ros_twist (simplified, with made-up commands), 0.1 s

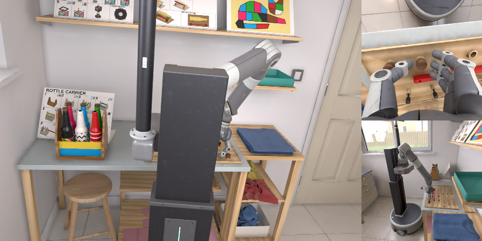R 469 -190 38, 0 14 -99, 2 99 14, 44, tips 0 -35 176, 30 33 178, 0 32 178, -30 33 178. Base. Camera -971 51 814, 92 -2 -38, 1 -100 9

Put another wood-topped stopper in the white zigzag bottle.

twist: {linear: {x: 0.000, y: 0.000, z: 0.000}, angular: {x: 0.00, y: 0.00, z: 0.00}}
gripper: {position: 0.025}
thumb: {thumb_x: 0.000, thumb_y: 0.000, thumb_z: 0.000}
index: {index_x: 0.000, index_y: 0.000, index_z: 0.000}
middle: {middle_x: 0.000, middle_y: 0.000, middle_z: 0.010}
ring: {ring_x: 0.000, ring_y: 0.000, ring_z: 0.000}
cmd_vel: {linear: {x: 0.000, y: 0.000}, angular: {z: 0.00}}
